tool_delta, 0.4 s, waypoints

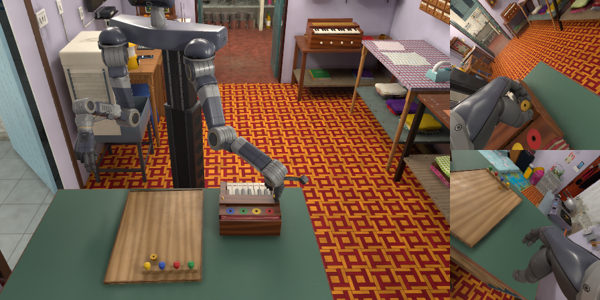R -546 892 1207, 0 100 0, 12 0 -99, 64, tips 15 7 125, 24 86 125, 6 86 125, -10 40 66, -22 39 59. L 202 953 1070, 0 100 0, -21 0 -98, 19, tips 16 -30 124, 24 -62 125, 6 -65 125, -10 -41 63, -21 -39 57. Base. Camera 1890, 0 56 83, 100 0 0

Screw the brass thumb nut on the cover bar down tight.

R500500500500500500501t500500500i500500500m500500500r500500500l500500500 L499500501500500595485t500489497i499506498m500506498r500500495l500500496
